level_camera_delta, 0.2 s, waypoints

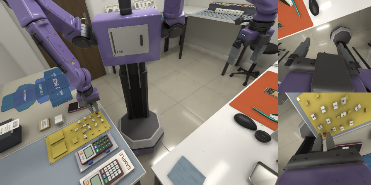R -276 512 448, 0 100 -1, -94 0 -35, 16. L 425 302 507, 0 100 0, -99 0 -11, 94. Base. Camera 559, -5 67 74, 100 7 0

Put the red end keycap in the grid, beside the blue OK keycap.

R499512508501494500500 L500500500 B500500500
